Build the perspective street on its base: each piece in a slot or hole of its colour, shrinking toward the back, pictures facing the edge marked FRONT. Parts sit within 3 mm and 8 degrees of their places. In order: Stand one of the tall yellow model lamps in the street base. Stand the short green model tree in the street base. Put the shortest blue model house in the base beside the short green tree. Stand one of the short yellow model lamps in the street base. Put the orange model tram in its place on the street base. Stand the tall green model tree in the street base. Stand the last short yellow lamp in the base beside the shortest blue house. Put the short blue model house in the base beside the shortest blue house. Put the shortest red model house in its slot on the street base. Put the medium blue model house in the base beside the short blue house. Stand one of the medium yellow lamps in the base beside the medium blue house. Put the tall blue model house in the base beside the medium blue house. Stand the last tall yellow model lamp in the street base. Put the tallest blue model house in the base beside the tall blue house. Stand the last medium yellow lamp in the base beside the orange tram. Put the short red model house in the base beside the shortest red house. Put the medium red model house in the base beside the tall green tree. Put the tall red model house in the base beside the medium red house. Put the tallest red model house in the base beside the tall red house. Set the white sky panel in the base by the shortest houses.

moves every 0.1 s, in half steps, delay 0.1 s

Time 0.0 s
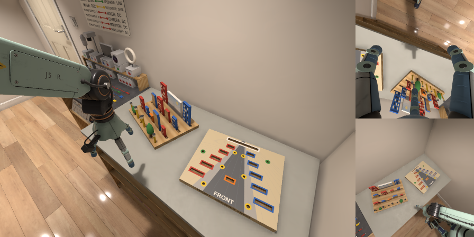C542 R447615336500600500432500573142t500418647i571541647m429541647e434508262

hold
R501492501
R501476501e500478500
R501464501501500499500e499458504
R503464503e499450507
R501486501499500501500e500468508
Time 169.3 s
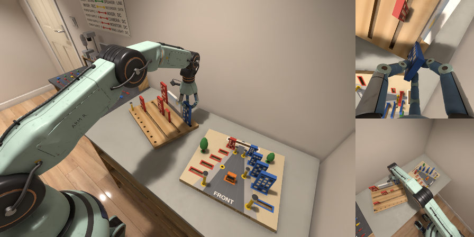C542 R511638425500600500584500555021t500482647i516510647m484510647e462552357

Rt500505496i494496496m505496496
Rt500510494i489492493m511492493
Rt500513494i488491493m512491493
Rt500513494i491491494
R500490500t500514494i495492496m505492496
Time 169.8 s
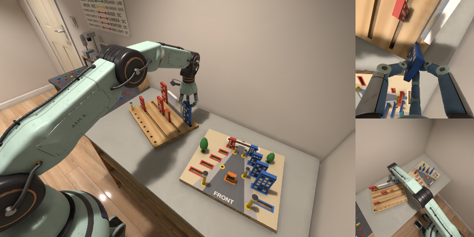C542 R511638425500600500584500555011t500483646i509508644m491508643e462552357

R500474500i497491497m503491497
R507456489t500513494
R519442469500496500500
R536438443500492500500i492493495m508493495
R550444416498490501500
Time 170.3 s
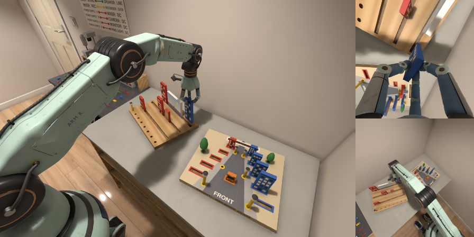C542 R513630422500600500583500556011t500483646i509508644m491508643e462546354

R558450401500490503500
R562456395500488503500
R562462395498488501500
R563466394497488500500
R562470395497488500500
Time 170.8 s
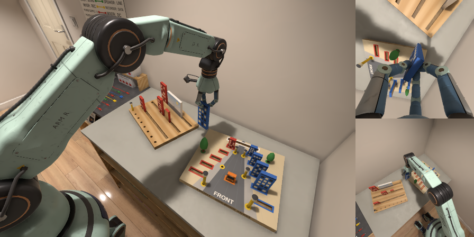C542 R531616393499600500576501565009t500483646i507508643m493508643e467531339

R563470394498488501500
R565470393498488501500
R565474393498486501500
R565474396497486500500
R563474394497488500500
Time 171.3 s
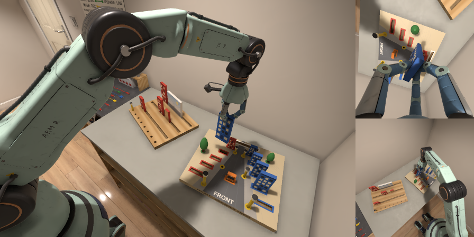C542 R546608366498600500568502573009t500483646i507508643m493508643e474527325

R563476394498488501500
R565476393498488501500
R565474393497488500500
R563474394497488500500
R560486399497488500500
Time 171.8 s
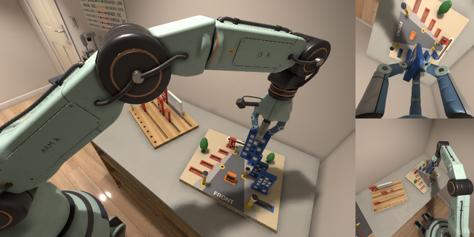C542 R566600333498600498558503581009t500483646i507508643m493508643e483531312

R555508409497490500500
R546540424498490501500
R536574443500492500500
R527600460
R514610476499498498500
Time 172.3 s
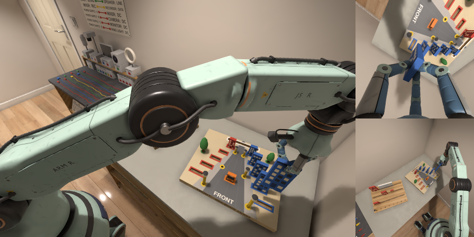C542 R579611312497600497551504586009t500483646i507508643m493508643e494545302

R507596489
R502568496
R502536499
R500516500
hold
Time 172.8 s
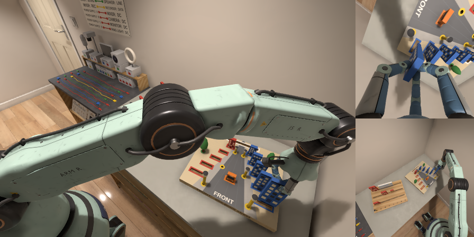C542 R580630310498600496550504587009t500483646i507508643m493508643e497552301

R500502500
R500500500
hold
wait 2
R500500500
R499502498500500503500
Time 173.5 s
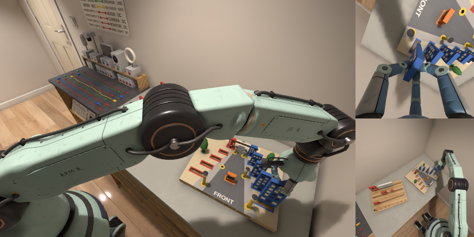C542 R580631310498600496550504586009t500483646i507508643m493508643e497552301

R497504497
R497508497500498503500
R496508498
R496508498498500501500
R499506498498500501500
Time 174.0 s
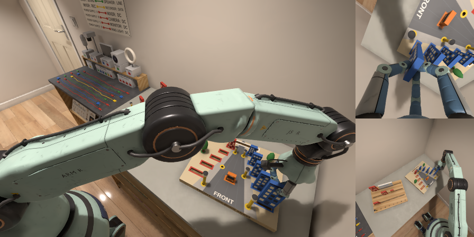C542 R579632309496600496549506587009t500483646i507508643m493508643e497553300

R500508500
R500510500
R500510500
R500510500
R500510500
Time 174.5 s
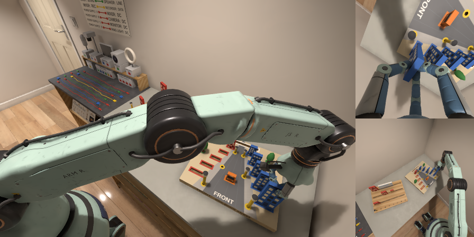C542 R579635309495600495549506587009t500483646i507508643m493508643e498555301

R500510500
R500510500
R500508500
hold
hold
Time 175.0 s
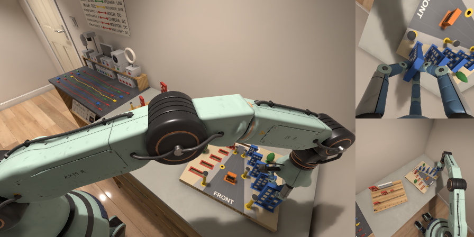C542 R579637309495600495549506587009t500483646i507508643m493508643e498556301

Rt500507497i497496498m503496498
Rt500499500i499500500m501500500
Rt500498500i502501500m498501500
Rt500496500i504502500m496502500
Rt500491500i511505501m489505501
Ri513505503m487505503
Rt500495500i511503503m489503503
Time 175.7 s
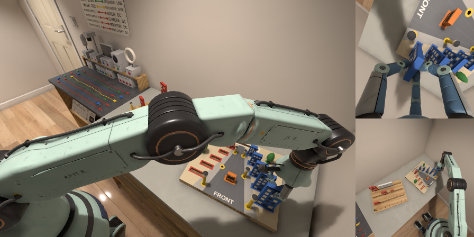C542 R579637309495600495549506587020t500477647i511510644m489510643e498556301

Rt500499500i507501502m493501502
hold
hold
R498490501
R498472501i501500500m499500500
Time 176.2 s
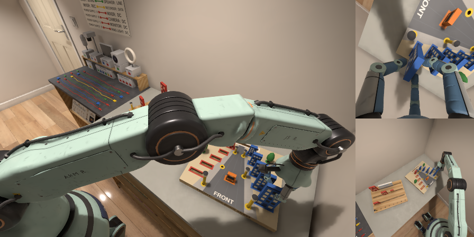C542 R579637309495600495549506587037t500472647i522513646m478513646e498556301

R486452514500498500500
R464436532500492500500
R440436556500488500500
R421454574500484500500
R407472586500482500500
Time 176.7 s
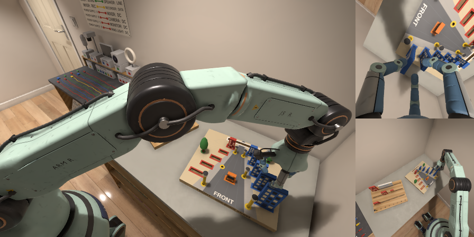C542 R572625316496600495545506589038t500472647i523513646m477513646e491541304

R403484590501480502500
R403494590501480502500
R404502588503482500500
R403506590503482500500
R403508590501480502500
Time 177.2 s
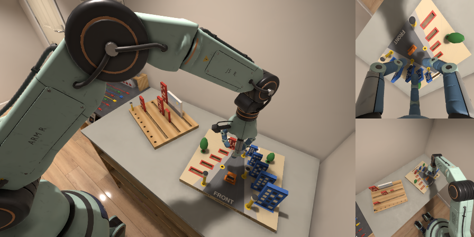C542 R546621340498600496528505596038t500472647i523513646m477513646e474521315

R404512588501480502500
R404514588501480502500
R404514588501480502500
R406512590503482500500
R406512590503482500500
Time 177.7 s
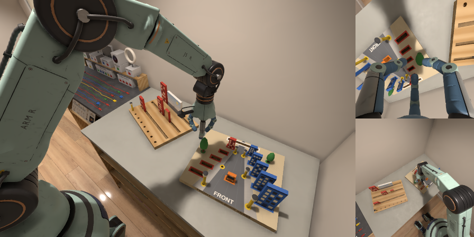C542 R519624365499600496509504599038t500472647i523513646m477513646e460515325

R403514590501480502500
R403514590501480502500
R404514591503480500500
R406516590503480500500
R404516588501482502500
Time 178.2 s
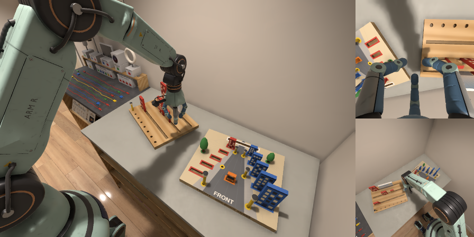C542 R492628390500600497491503600038t500472647i523513646m477513646e449514336

R403516590501482502500
R404516591503480500500
R404518591503480500500
R406518587503480500500
R406518587503480500500
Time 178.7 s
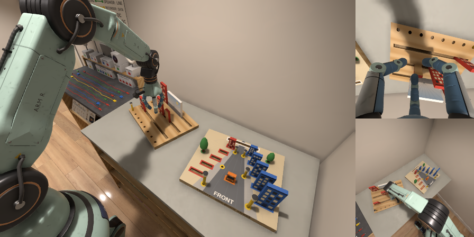C542 R466632415500600497473503596038t500472647i523513646m477513646e439521350

R404520588503482503500
R404524588503482503500
R407526589503480500500
R407530589503480500500
R410534583503482500500
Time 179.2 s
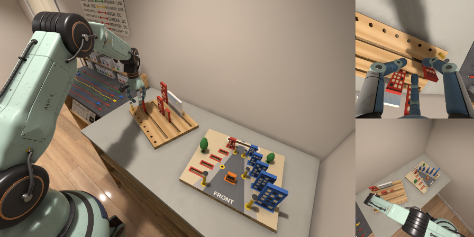C542 R439638439500600499455501589038t500472647i523513646m477513646e427535364

R428536567503486500500
R457534543503492500500
R481524521501496502500
R495514507501498502500
R500506500
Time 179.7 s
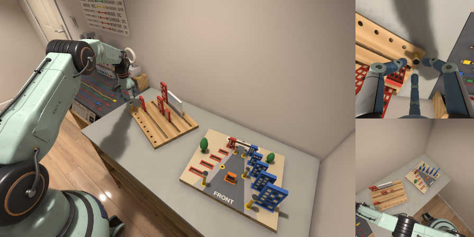C542 R423647454500600499446501584038t500472647i523513646m477513646e418552374

hold
hold
R501500502
hold
hold
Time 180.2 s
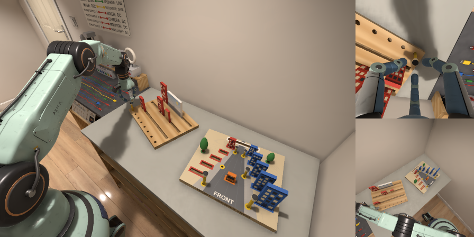C542 R423648455500600500445500584038t500472647i523513646m477513646e418552374

hold
R498512501t500502499i498499499m502499499
R498524501t500507498i492496497m507496498
R498530501t500502499i497499499m502499499
R500526503t500506499i493496498m507496498
R500520500t500500501i500500501m500500501
